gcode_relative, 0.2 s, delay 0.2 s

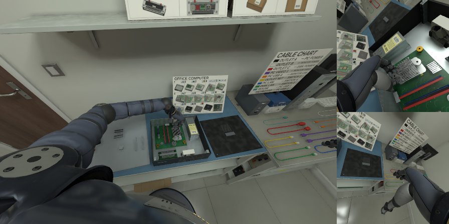R 409 -409 374, 0 0 -100, 100 0 0, 96, tips 15 -12 123, 21 106 124, 4 106 125, -13 107 122, -28 104 102. L 552 144 64, -9 17 -98, -49 85 19, 9, tips 21 -35 123, 23 -61 124, 5 -57 123, -10 -41 57, -21 -41 52. Base. Camera 121 29 728, 60 24 -76, 37 -93 0

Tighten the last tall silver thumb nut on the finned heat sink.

T1 G91 G1 X0.0 Y0.4 Z0.0
T2 G91 G1 X-0.1 Y0.8 Z-0.1 A0.0 B-0.3 C0.7 S0.0
T2 M100 (thumb) 7.8 17.6 5.3
T2 M100 (index) 0.7 -9.8 2.3
T2 M100 (middle) -0.7 -2.9 1.0
T2 M100 (ring) 1.2 1.1 0.9
